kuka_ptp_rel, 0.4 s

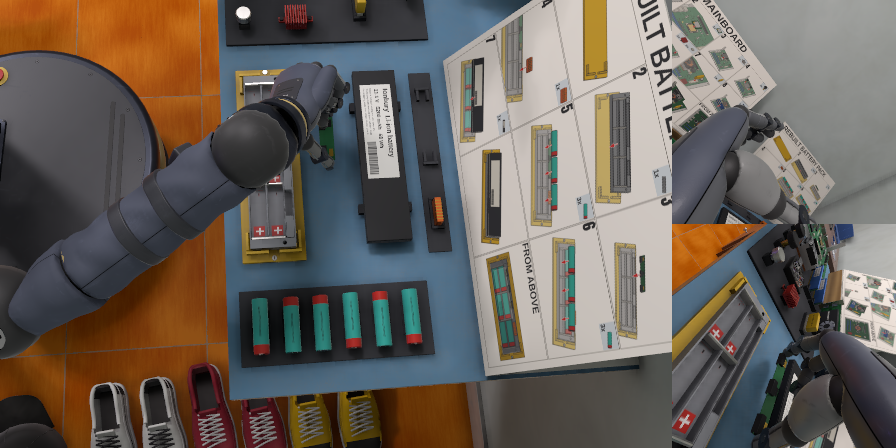R joints 38 39 -29 98 74 -69 -71, 587 -183 39, 50 3 -86, -2 100 3, 60, tips 16 -7 124, 21 102 125, 6 34 93, -10 40 66, -21 39 59. L joints 49 42 -40 140 13 -63 145, 502 58 348, 45 -89 7, -89 -45 3, 96, tips 15 12 123, 21 -106 124, 4 -106 125, -13 -107 122, -28 -104 102. Torso joints 602. Base. Camera 538 -544 808, 7 28 -96, 100 -3 7

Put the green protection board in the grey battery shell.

R: PTP_REL {A1 -1.42, A2 0.61, A3 0.18, A4 1.25, A5 -0.18, A6 0.71, A7 0.19}
R: GRIP(45.0)
L: PTP_REL {A1 0.04, A2 -0.04, A3 -0.02, A4 0.06, A5 -0.02, A6 -0.10, A7 0.00}
